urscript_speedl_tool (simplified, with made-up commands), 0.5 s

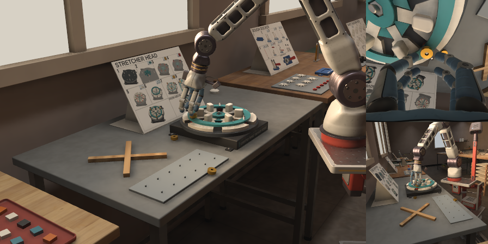R 15 476 1466, -23 97 9, -37 0 -93, 32, tips 18 -24 146, 18 24 146, -18 24 147, -18 -24 147. Base. Camera 584, -1 34 94, 100 2 0

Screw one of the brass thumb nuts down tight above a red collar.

speedl(in_tool([0.006, -0.001, 0.024, 0.00, 0.00, -0.01]), a=5)
rq_move(191)
set_thumb([0.000, 0.000, 0.000])
set_index([0.000, 0.000, 0.000])
set_middle([0.000, 0.000, 0.000])
set_ring([0.000, 0.000, 0.000])
set_base([0.000, 0.000, 0.000])
